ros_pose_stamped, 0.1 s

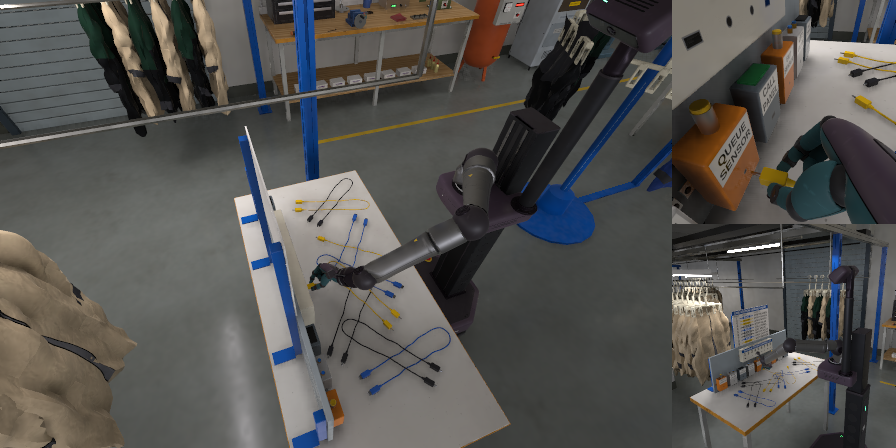R 729 104 57, 62 0 -78, -1 -100 0, 3, tips 16 36 125, 15 63 126, 6 45 64, -10 42 57, -21 41 52. Base. Camera 863 679 1087, -23 -61 -76, -94 34 1
pose: {position: {x: 0.7286, y: 0.1035, z: 0.0575}, orientation: {x: 0.944, y: -0.003, z: 0.329, w: 0.001}}
gripper: {position: 0.0027}
thumb: {thumb_x: 0.0162, thumb_y: 0.0359, thumb_z: 0.1246}
index: {index_x: 0.0152, index_y: 0.0626, index_z: 0.1256}
middle: {middle_x: 0.0063, middle_y: 0.0446, middle_z: 0.0636}
ring: {ring_x: -0.0100, ring_y: 0.0425, ring_z: 0.0567}
little: {little_x: -0.0215, little_y: 0.0413, little_z: 0.0518}
base: {forward: 0.0000, left: 0.0000, turn_left: 0.000}

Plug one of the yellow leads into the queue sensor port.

pose: {position: {x: 0.7360, y: 0.1039, z: 0.0575}, orientation: {x: 0.945, y: -0.003, z: 0.328, w: 0.001}}
gripper: {position: 0.0000}
thumb: {thumb_x: 0.0170, thumb_y: 0.0435, thumb_z: 0.1225}
index: {index_x: 0.0162, index_y: 0.0541, index_z: 0.1235}
middle: {middle_x: 0.0062, middle_y: 0.0448, middle_z: 0.0637}
ring: {ring_x: -0.0105, ring_y: 0.0420, ring_z: 0.0559}
little: {little_x: -0.0217, little_y: 0.0413, little_z: 0.0523}
